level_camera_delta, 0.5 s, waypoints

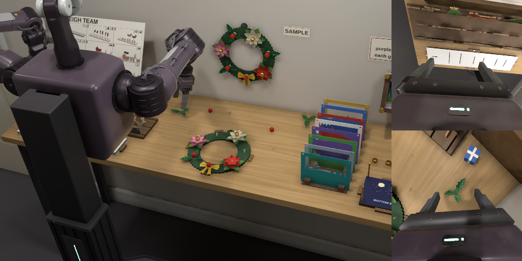R -197 1181 1769, -25 96 -9, -34 0 94, 86. L -701 1034 1760, 0 100 0, 92 0 -39, 110. Base. Camera 1242, -7 60 80, 99 11 0

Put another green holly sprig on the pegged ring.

R491507501516418481500 L501499499500500500500 B500500500
